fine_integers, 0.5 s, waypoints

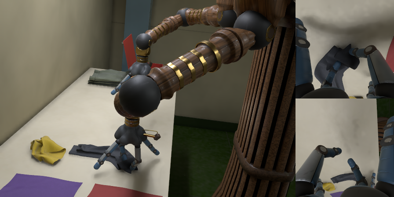R 481 -289 179, 0 1 -100, -44 90 0, 35, tips 0 -27 179, 143 0 160, 0 27 179, -143 0 161. L 459 131 22, 0 0 -100, -61 79 0, 45, tips 0 33 179, 142 0 161, 0 -32 178, -146 0 157. Base. Camera 330 1268 739, 6 -94 -35, -99 -10 9
48058,-28894,17861,-7039,30592,88,3497,0,-2714,17895,14338,15,15994,-4,2743,17871,-14270,7,16053,45859,13139,2152,10100,-29732,44,4520,0,3253,17858,14216,0,16101,-35,-3227,17800,-14595,2,15734,0,0,0

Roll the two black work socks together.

48061,-28891,17867,-7039,30591,100,3526,0,-2697,17888,14654,15,15684,0,2732,17873,-14633,7,15694,46321,12485,2070,10123,-29709,1,3172,0,2492,17862,14600,0,15728,6,-2494,17885,-14624,2,15720,1,0,1
